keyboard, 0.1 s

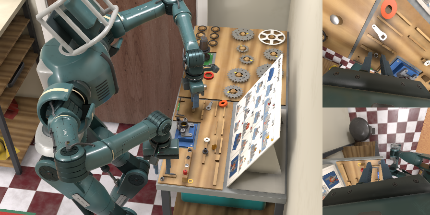R -63 1316 1160, 0 100 0, -100 0 1, 26. L 61 1380 1558, -1 100 0, 17 0 -99, 24. Base. Camera 1428, -3 67 74, 100 5 0

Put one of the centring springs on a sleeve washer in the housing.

L> f5
